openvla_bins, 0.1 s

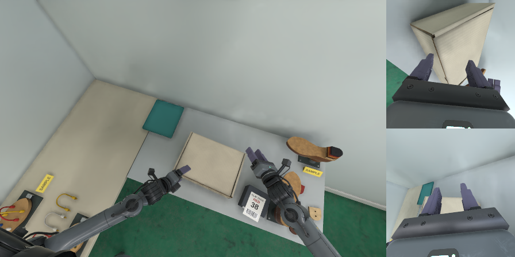R 276 107 785, -21 -63 75, 87 23 43, 45. L -50 218 827, 51 -13 85, 54 -72 -44, 76. Base. Head 20 66. Camera 1792, 0 -41 -91

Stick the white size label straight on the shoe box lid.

124 146 120 133 123 144 112 123 126 130 128 128 128 206 128 128 128 128 128
